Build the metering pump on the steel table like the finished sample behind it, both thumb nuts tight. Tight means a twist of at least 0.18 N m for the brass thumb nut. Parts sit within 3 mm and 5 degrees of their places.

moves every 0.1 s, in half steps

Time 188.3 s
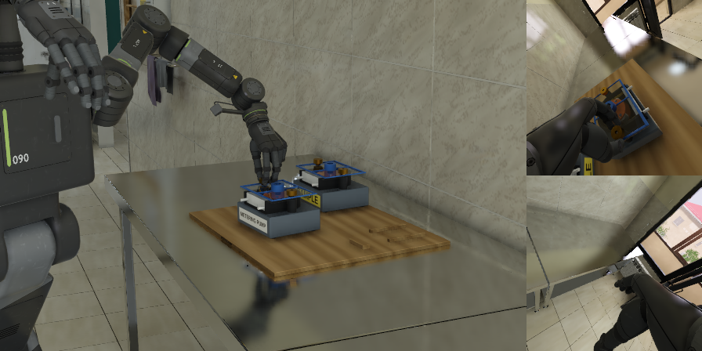C513 R431537549500600500576500435096t515488623i521606624m504606625r487607622l472604602e352533540 L501620757499600500452500588023t515471624i524434625m506433625r490457556l478458551e428526776

L496496496500392500500i500498500m500499500
L500498496502392500500t500502500r500502504l500502502
L502498498502392498500t500502500i499499500r500501504l501502503
L502498498502392498500r500503505l501503504
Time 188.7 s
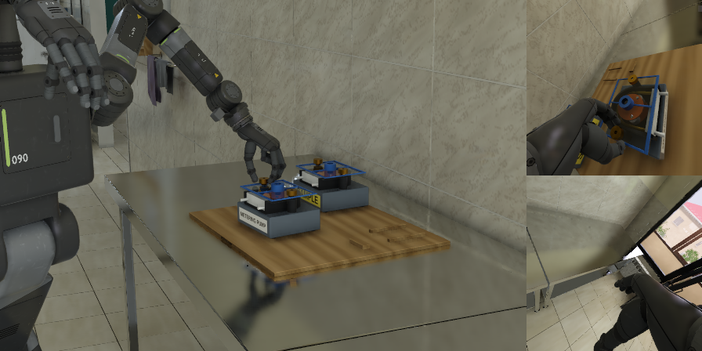C513 R431537549500600500576500435096t515488623i521606624m504606625r487607622l472604602e352533540 L500620757499600499402500522028t515474624i524432625m506431625r490458559l478460553e427513768

L502498498502392498500m500499500r500503504l500501505e564446440
L502498498500392500500r500502504l500500504
L502498498500392500500r500500502
L500498498502392500500r500500502l501500502
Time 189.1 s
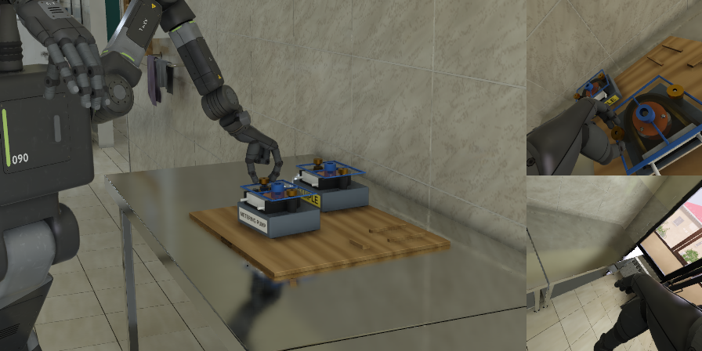C513 R431537549500600500576500435096t515488623i521606624m504606625r487607622l472604602e352533540 L501619757500600499414500449029t515475624i523431625m506431625r490461564l478461558e441504756

L500500498502392500500r500499501e572502456
L500500498500392500500r500499501l500500501e556520482
L500498498500392500500r500499501
L498498500500392502500
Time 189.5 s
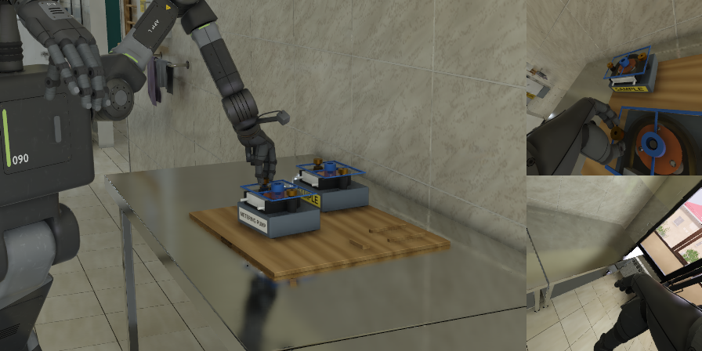C513 R431537549500600500576500435096t515488623i521606624m504606625r487607622l472604602e352533540 L501620757501600500472500404029t515475624i523431625m506430625r490460565l479461559e454506750

L498498500500392502500
L500498498498392500500e544536496
L500498498498392500500
L500498498500398500500
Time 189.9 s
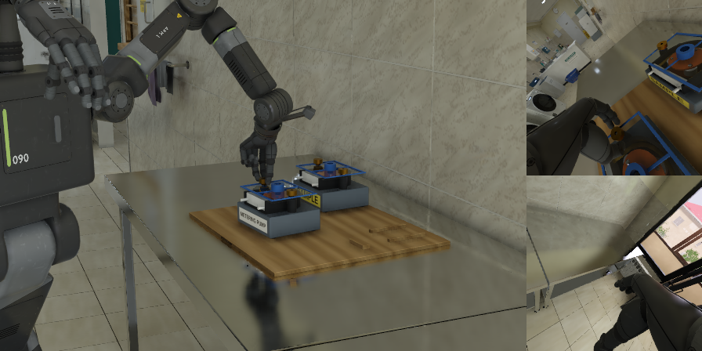C513 R431537549500600500576500435096t515488623i521606624m504606625r487607622l472604602e352533540 L501620757501600500537500407029t515475624i523431625m506430625r490460566l479461560e463513750

L498500498500434502500
L498498498500474500500
L496498498500496500500
hold
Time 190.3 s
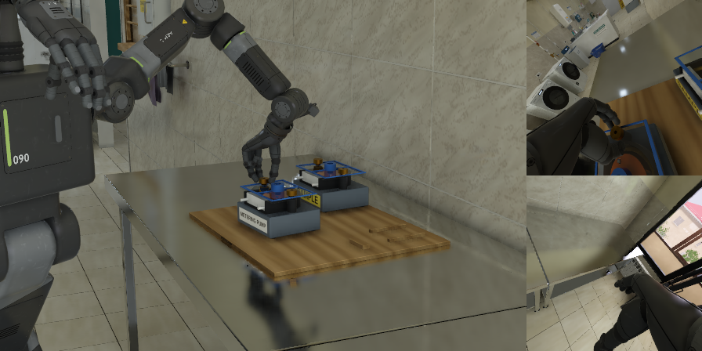C513 R431537549500600500576500435096t515488623i521606624m504606625r487607622l472604602e352533540 L501620757500600501570500428029t515475624i523431625m506430625r490460566l479461560e465517751

hold
hold
L500498500t500498500i500502500m500502500
L500498500500504500500t500496500i500504500m500505500
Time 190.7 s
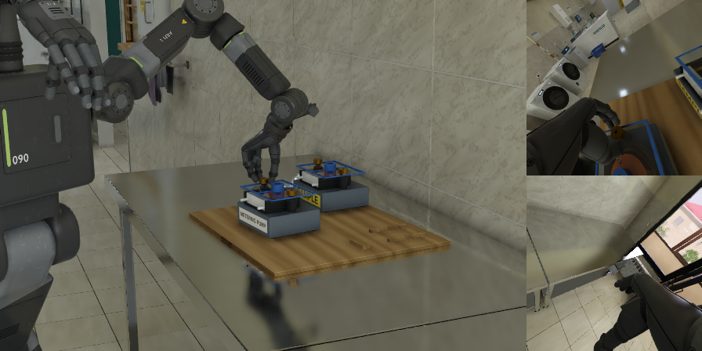C513 R431537549500600500576500435096t515488623i521606624m504606625r487607622l472604602e352533540 L501620757500600501570500428029t515475624i523431625m506431625r490460566l479461560e465517751

L498496500500508500500t500496500i500504500
L498496498500516500500t500496500i500504500m500504500
L498496498500528500500t501492498i500504499m500504499r500500499l500500499
L498498498500558500500t502480493i499509497m499509496r500500497l501500497
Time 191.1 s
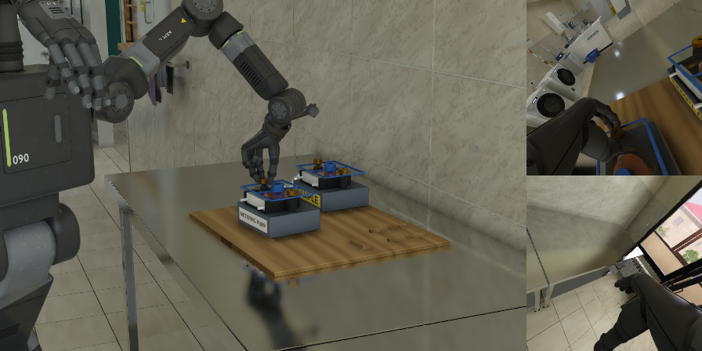C513 R431537549500600500576500435096t515488623i521606624m504606625r487607622l472604602e352533540 L501620757500600500564500423021t515471624i524435625m506435625r490460566l479461560e464516750

L498498498500588500500t503472489i498514495m499513494
L496496498500606500500t502476491i498512496m500511495r500500497l501499497e466452486
L496496500500608500500r500500497l501500498
L498496500500608498500t501478492m500509496l500500498
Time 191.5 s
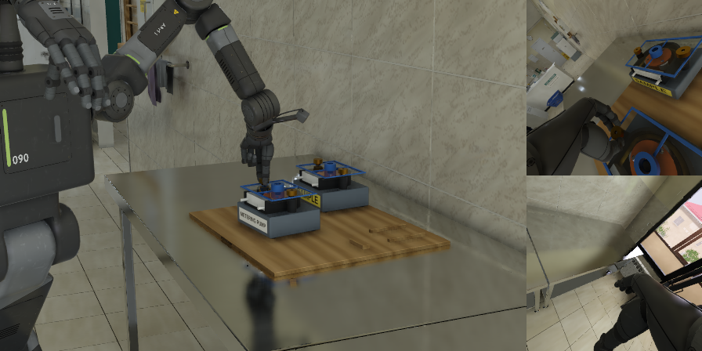C513 R431537549500600500576500435096t515488623i521606624m504606625r487607622l472604602e352533540 L501620757500600500499500400017t516469624i523436625m506437624r491460562l479460556e458508748

L498496500500608498500t500480493i499510497m500508497r500500497l500500498
L498496500500608500500t500482494i499509497m500507497l500500498
L498496500500608500500t500484495i499508498m500506498r499499497l500499498
L500496500500608500500t500486496l500499498
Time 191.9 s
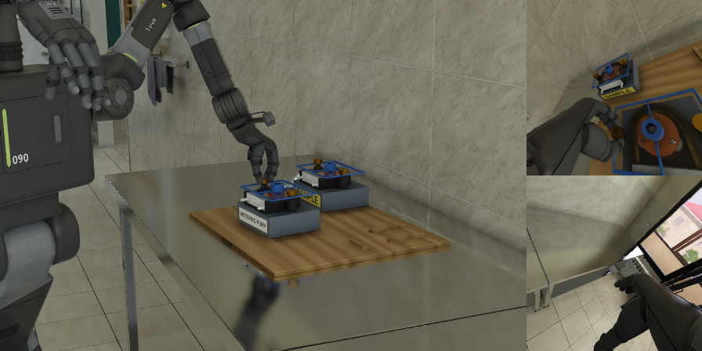C513 R431537549500600500576500435096t515488623i521606624m504606625r487607622l472604602e352533540 L500620757500600499431499428018t516469624i524436625m506437624r490460559l479460553e447503752

L500496500500608498500t499487496i499507498m500505498
L500496500500608498500t499488496r500499499l500499499
L500496500500608498500i499506498m500504498r500499499l500499499
L500496498502610498500t499489497
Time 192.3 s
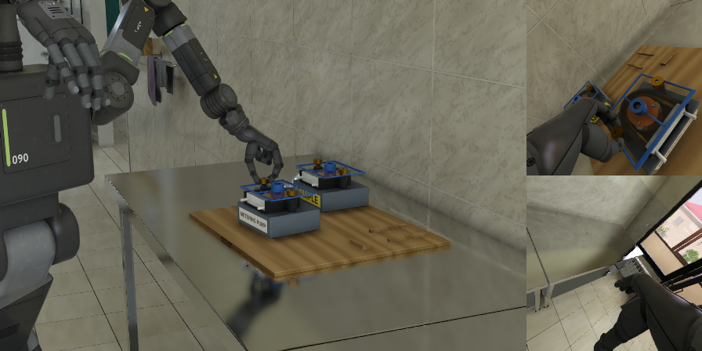C513 R431537549500600500576500435096t515488623i521606624m504606625r487607622l472604602e352533540 L500620757500600499401500485018t515469624i524436625m507437625r490459557l478459552e431509764

L500498498502608500500t500488497r500499499
L500498498500608500500t500486496i499508498m500506498e476570548
L502496498500608500500t500485496r500499499
L502498498500610500500i499509498m499507498
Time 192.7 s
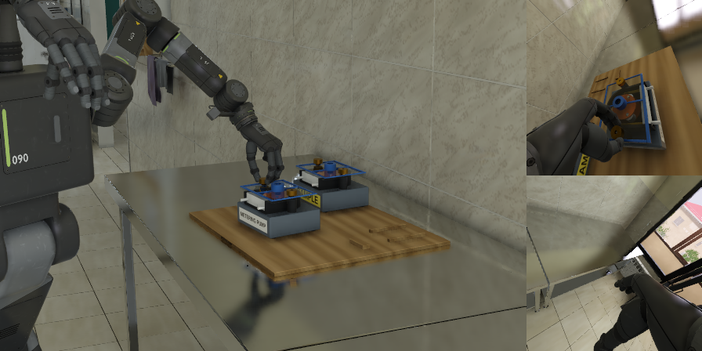C513 R431537549500600500576500435096t515488623i521606624m504606625r487607622l472604602e352533540 L500620757500600500418500557018t515469624i524436625m507436625r490458556l478458551e425522774

L502498496500608502500
L502498496500608502500t500488496e560560512
L502498496500602502500t500490497i499507498m500506498
L502498496500566500500t500492497i499506498m501504498
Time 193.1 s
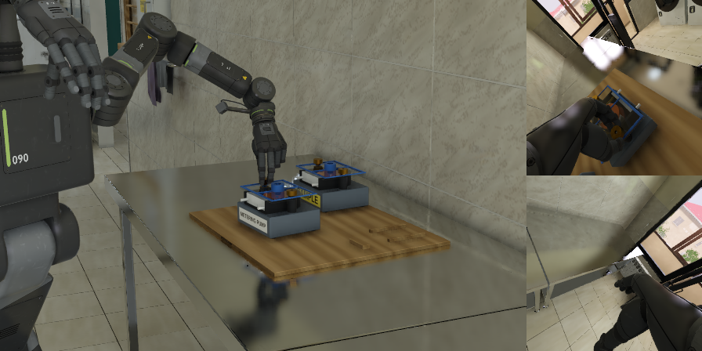C513 R431537549500600500576500435096t515488623i521606624m504606625r487607622l472604602e352533540 L501620758500600500487500599018t515469624i524436625m506437625r490457556l478458551e435534777

L500496496t499493498m501503499
L498496496500504500500
Lt499491498i499507498m500504499
Lt500493499i499505499m500503499
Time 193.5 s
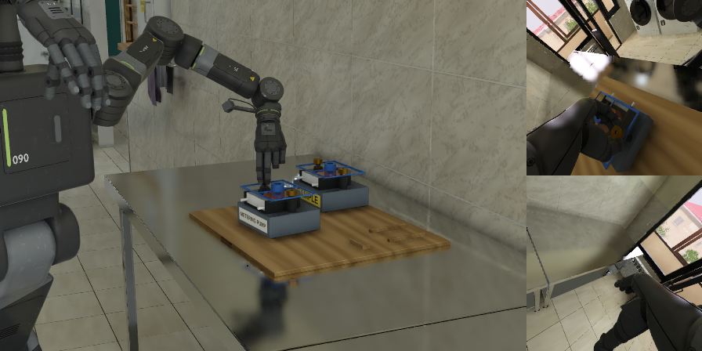C513 R431537549500600500576500435096t515488623i521606624m504606625r487607622l472604602e352533540 L501620757500600500499500600018t515469624i524436625m507436625r490457556l478458551e438535777

hold
Lt500494498
L500496494t500495498i499504499m500502499
Lt500496499i499503499m500501499r500500501l500500501
Lr500500502
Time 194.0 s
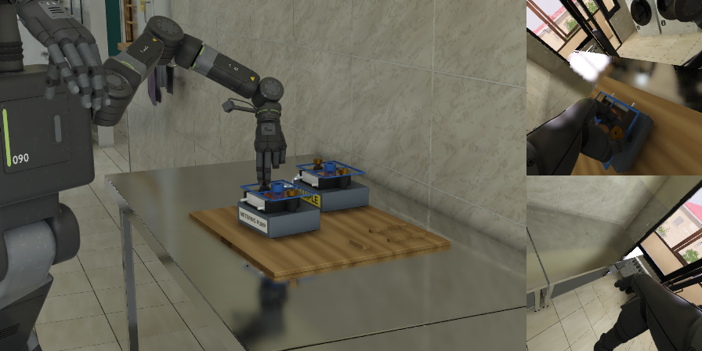C513 R431537549500600500576500435096t515488623i521606624m504606625r487607622l472604602e352533540 L501620757500600500499500600019t515471624i523436625m507436625r490457556l478458552e438535777

Lt501493499i499504499m500502500
Lt501492498l501500500
Lt501491498i500505499r500500499
L500498496500492500500t500496499i500502499m500501499r500500499
L498498496500480500500t500501500i500499500m500500499r499500500l499500500
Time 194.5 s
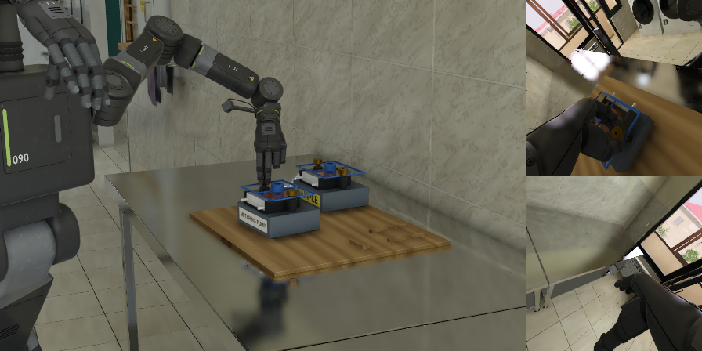C513 R431537549500600500576500435096t515488623i521606624m504606625r487607622l472604602e352533540 L501620757500600500495500600019t515471624i524437625m507437625r490458557l479458552e437534777

L498496496500454500500m500499500r500500501
L498496498500422500500t500501500i500498500m500498500
L496498498500398500500t501501500i500497500m500497500
L496498498500388500500t501502500i500496500m500496500
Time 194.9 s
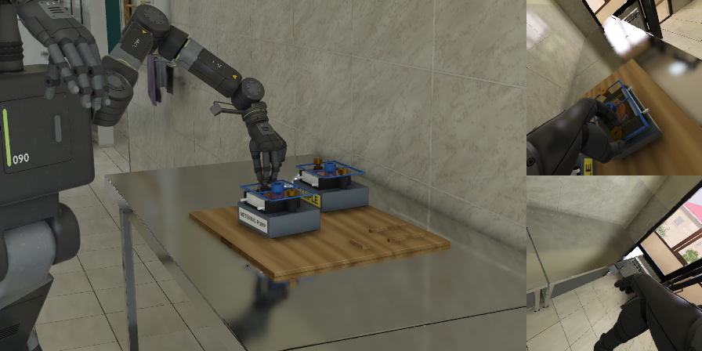C513 R431537549500600500576500435096t515488623i521606624m504606625r487607622l472604602e352533540 L501620757500600500444500583024t514473625i523434625m507434625r490458558l477458552e429528776

L498496498500388500500t501503500
L500498498500388500500t500502500m500498500r500500502l501501502
L500498498500390500500i500499500m500498500
L500498498502390500500r500503504l502503504
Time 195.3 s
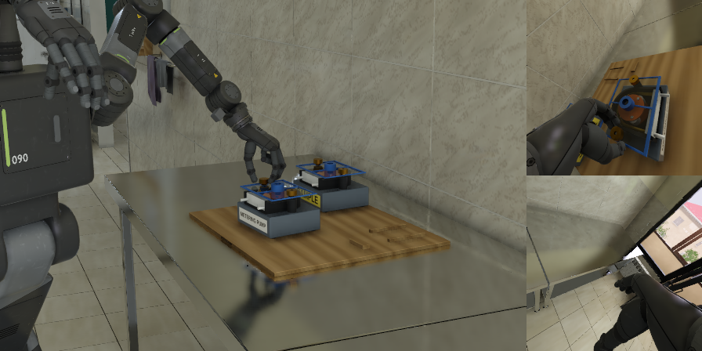C513 R431537549500600500576500435096t515488623i521606624m504606625r487607622l472604602e352533540 L500620757499600499402500519029t515476625i523431625m507431625r490458560l478460554e426514769

L502498498502390500500r500502504l501502503e562440436
L502498496502390500500r500502504l500500502
L502498496502390498500l500500502
L500498498502390500500r500500502e590476430
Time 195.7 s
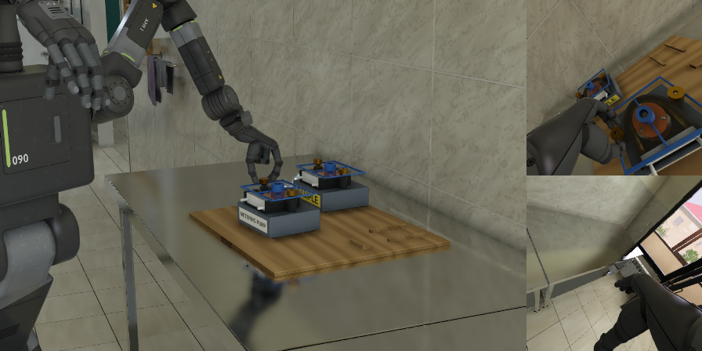C513 R431537549500600500576500435096t515488623i521606624m504606625r487607622l472604602e352533540 L500619756501600499416500446030t515476625i523431625m507431625r490460564l478461557e440504756

L500500500500388500500r500500502l500500502
L502498500500390500500l500500502e564510468
L500498498500412500500
L496500496500454502500
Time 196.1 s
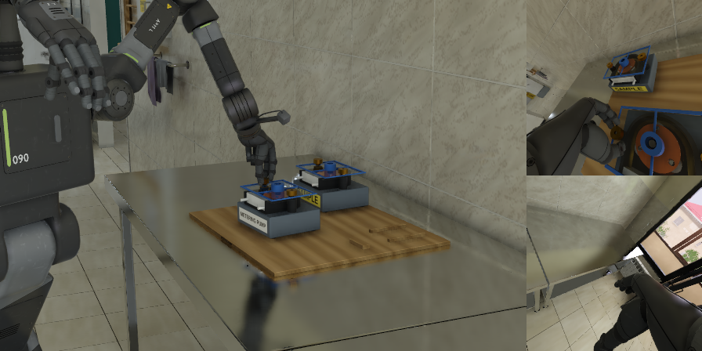C513 R431537549500600500576500435096t515488623i521606624m504606625r487607622l472604602e352533540 L501619756501600500468500405030t515476625i523431625m507431625r490460566l478461559e454504748

hold
hold
L498496500
Lt500496500i500502500m500502500
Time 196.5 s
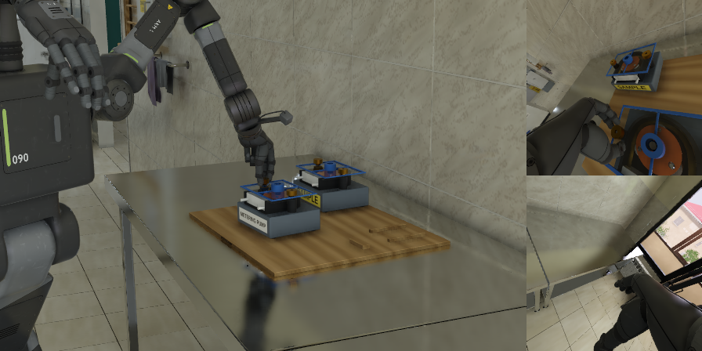C513 R431537549500600500576500435096t515488623i521606624m504606625r487607622l472604602e352533540 L500620757500600500469500405030t515476625i523431625m507431625r490460566l478461559e455505748

L500496500500504500500t500494500i500504500m500504500
L500496500500508500500t500494500i500504500m500504500
L500496500500514500500t500495500i500504500m500504500
L498498500500522500500t500495500i500505500m500505500
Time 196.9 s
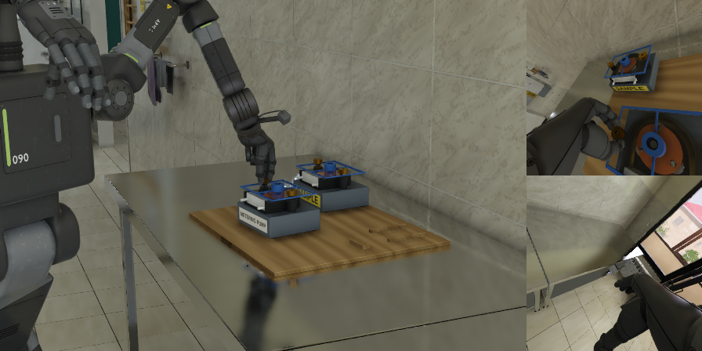C513 R431537549500600500576500435096t515488623i521606624m504606625r487607622l472604602e352533540 L501619757500600500463500407020t515470625i524435625m507434625r490460566l478461559e454504748

L498498500500536500500t500500499i500505500m500499500
L498498500500550500500t500494498i500502499m500502499
L498498498500558500500t500484495i499506498m499506498r500499498l501499498
L496498498500560500500t501474491i498510496m499511496r500500497
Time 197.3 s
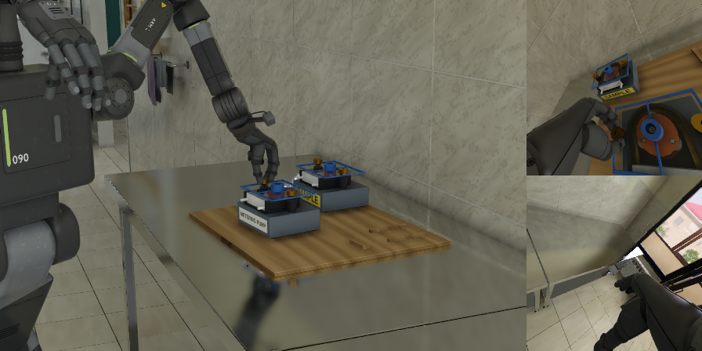C513 R431537549500600500576500435096t515488623i521606624m504606625r487607622l472604602e352533540 L501620757500600500434500425018t516469624i524437625m506436625r490460565l479461558e449503751

L498496500500562498500t501474490i498511496m499511495l501499497
L498496502500562498500i498512496m500512495r500500497
L498496502500560500500r500500497l500500498
L500496502502560500500t499476491r500500497l500500498
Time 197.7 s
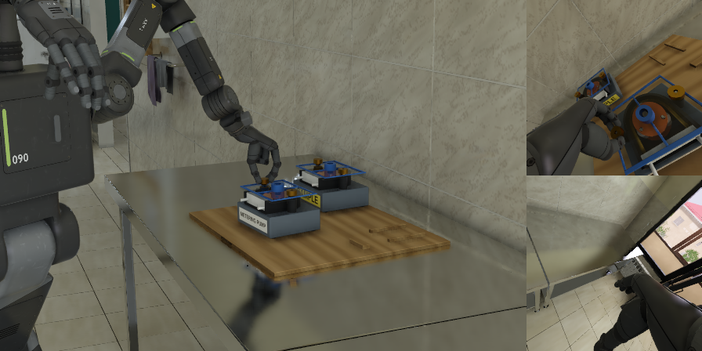C513 R431537549500600500576500435096t515488623i521606624m504606625r487607622l472604602e352533540 L500620757500600499409499459016t518468624i523437625m506436625r491460561l479460555e439505758

L500496502502560500500r500500497l500500498
L500496502500562498500
L500496502500562500500r500499497l500499498
L500496502500562500500
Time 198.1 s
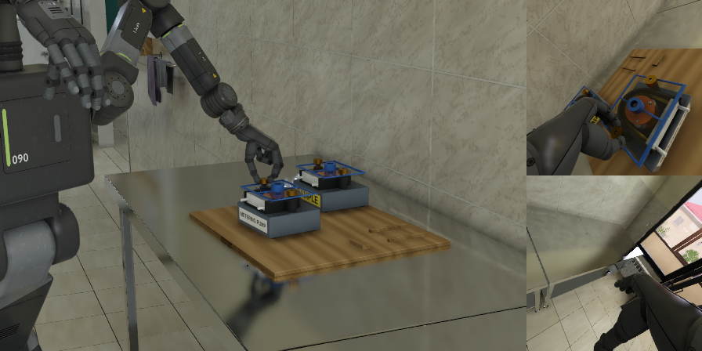C513 R431537549500600500576500435096t515488623i521606624m504606625r487607622l472604602e352533540 L500620757500600500400500501016t519468624i523436625m506436625r491460558l479459553e431509764

L500496500500560500500t496476491m500511496l500499498
L500496500500560498500r499499499
L502496500500562498500
L502496498500558500500t493476490r499499499l500499499e488540526
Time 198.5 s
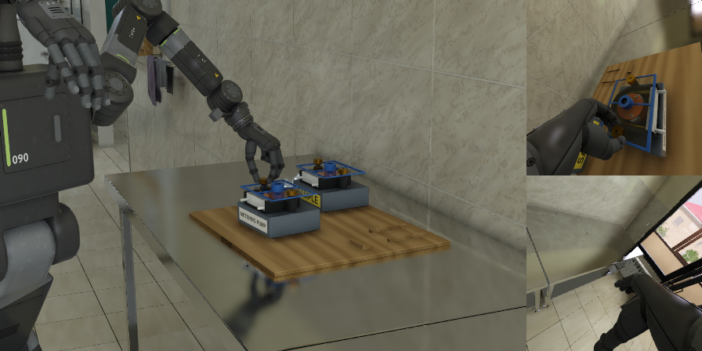C513 R431537549500600500576500435096t515488623i521606624m504606625r487607622l472604602e352533540 L500620758500600500409500541016t517468624i523435626m506438625r490459557l478459552e425515770

L500496496500546500500
L498496494500532500500i498515495m500508496r500498499
L498496494500524500500
L498496494500520502500
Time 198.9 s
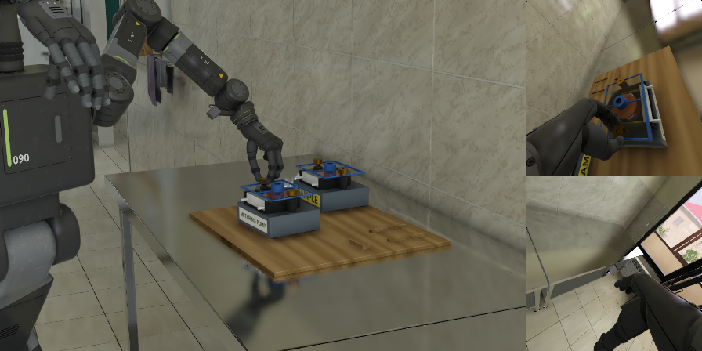C513 R431537549500600500576500435096t515488623i521606624m504606625r487607622l472604602e352534540 L501620758500600500420500560016t517467624i524434626m506438625r490457556l478458551e424520773

L500496496500494500500
hold
L498496496
hold
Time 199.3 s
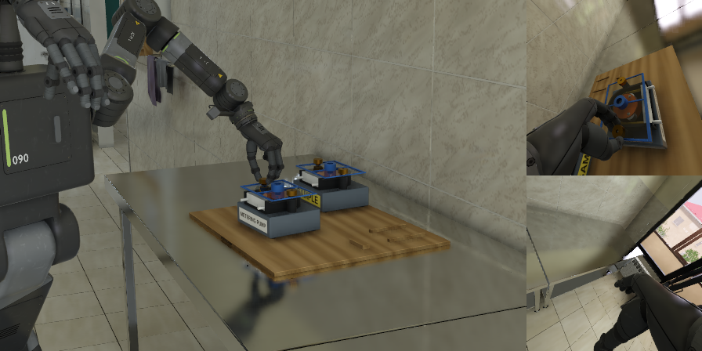C513 R431537549500600500576500435096t515488623i521606624m504606625r487607622l472604602e352534540 L501620758501600500417500556016t515467624i524434626m506438625r490457556l478458551e424520773

hold
L500496496500504500500t496477491i498517494
L500496496500508500500
L500496496500514500500
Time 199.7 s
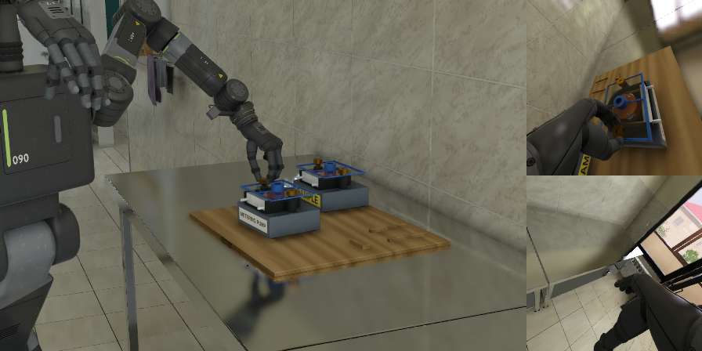C513 R431537549500600500576500435096t515488623i521606624m504606625r487607622l472604602e352534540 L501620758501600500418501558016t515467624i524434626m506438625r490457556l478458551e424520773

L500496496500516500500
L500496496500518500500
L500496496500514500500
L500498496500494500500
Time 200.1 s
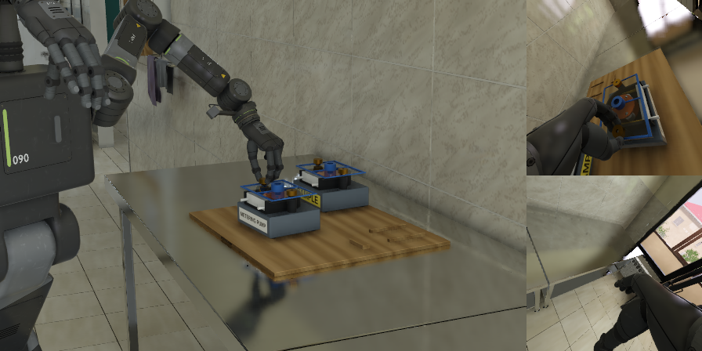C513 R431537549500600500576500435096t515488623i521606624m504606625r487607622l472604602e352534540 L501620758501600500425501566016t516467624i524434625m506438625r490457556l478458551e425522774

hold
hold
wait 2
L500496498t498487496i498509498m500505498
L500494498t500499500i500501500m500501500
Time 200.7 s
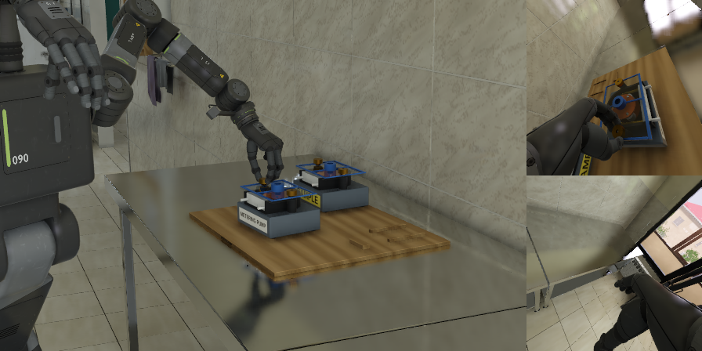C513 R431537549500600500576500435096t515488623i521606624m504606625r487607622l472604602e352533540 L501620758501600500421501562016t515467624i525434625m506438625r490457556l478458551e425521774

Lt500501500i500499500m500499500
L500492498t500501500i500499500m500498500
L500488498t499501500i500498500m500497500
L500480498t499502500i500498500m500497500
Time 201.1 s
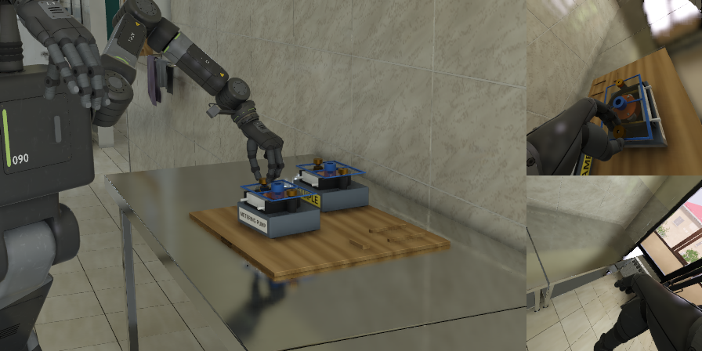C513 R431537549500600500576500435096t515488623i521606624m504606625r487607622l472604602e352533540 L501619758501600500422501562021t515470625i525432626m506435625r490457556l478458551e424521773

L498466496t499510499i500493499m500492500r500501502l500501501
L498450496t500514499i499489499m500488500r500502506l501502505
L494422494t500512500i499492500r500501504l501503505
L488404490r500503504l501502505
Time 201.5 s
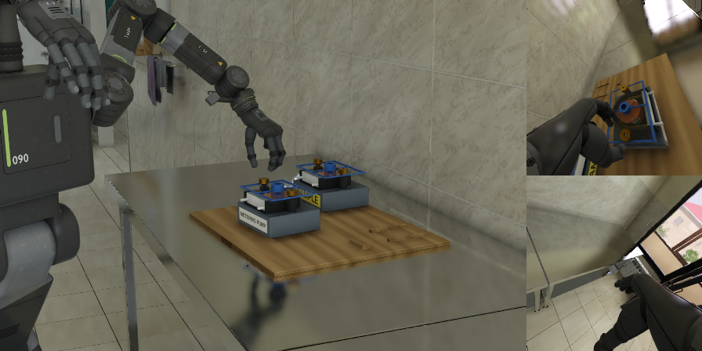C513 R431537549500600500576500435096t515488623i521606624m504606625r487607622l472604602e352533540 L500609758501600500422501562044t515482624i524422625m506424625r490459560l479460555e421515770

L484424486r500502504l500500503
L484460484l500500503e474482488
L482484480496504502500e456530522
L482488482r500500502e430584554
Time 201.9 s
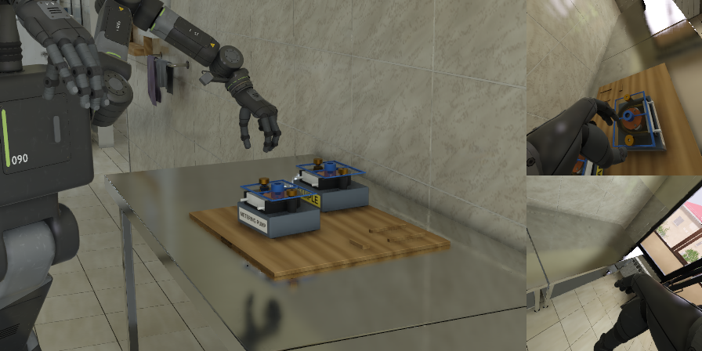C513 R431537549500600500576500435096t515488623i521606624m504606625r487607622l472604602e352533540 L497598755500600499422501563048t514485624i524422626m506423625r490461564l478461559e414511768

L484488488500500500500r500499501l500500501e424620566
L486486492r500499501e438622554
L486486492r500499501e456614540
L486486488e470600528
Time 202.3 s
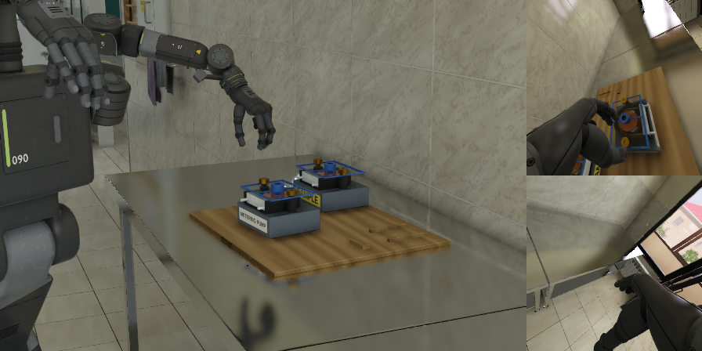C513 R431537549500600500576500435096t515488623i521606624m504606625r487607622l472604602e352534540 L493596753501600499422501563048t515485624i524422626m506423625r490460566l478461559e401534779

L486486486502498500500e476594520
L476492478e478620516
L464496472e484662510
L466496476e498648500
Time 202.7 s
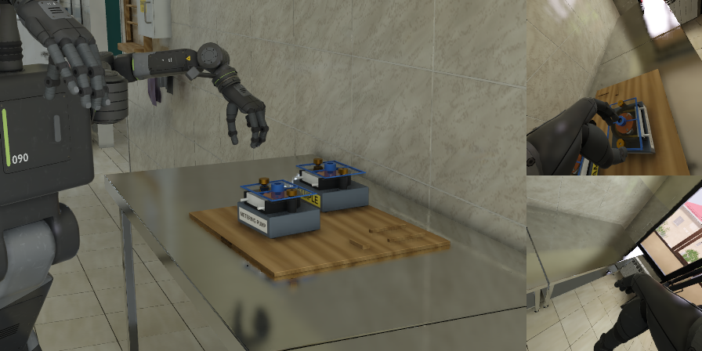C513 R431537549500600500576500435096t515488623i521606624m504606625r487607622l472604602e352533540 L489595750501600500422501562048t515485624i524422626m506422625r490460566l478461560e397559782

L482498486e508588496
hold
hold
hold
